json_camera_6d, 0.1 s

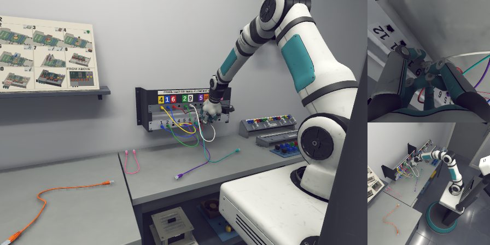R 135 -3 1061, -12 72 68, -92 19 -35, 24, tips 0 -23 145, -14 5 114, 10 16 143, -9 15 145, 21 7 89. Base. Camera 1308, 2 -96 -27
{"arm": {"position": [0.135, -0.003, 1.061], "rotation": [0.381, 0.668, -0.639, -0.917, 0.186, -0.353], "gripper": 0.024, "thumb": [0.000, -0.023, 0.145], "index": [-0.014, 0.005, 0.114], "middle": [0.010, 0.016, 0.143], "ring": [-0.009, 0.015, 0.145], "little": [0.021, 0.007, 0.089]}, "base": [0.000, 0.000, 0.000]}

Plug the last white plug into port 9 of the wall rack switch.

{"arm": {"position": [0.136, -0.003, 1.063], "rotation": [0.379, 0.668, -0.641, -0.918, 0.187, -0.349], "gripper": 0.027, "thumb": [0.000, -0.025, 0.147], "index": [-0.019, 0.006, 0.107], "middle": [0.010, 0.016, 0.143], "ring": [-0.015, 0.016, 0.144], "little": [0.020, 0.006, 0.093]}, "base": [0.000, 0.000, 0.000]}
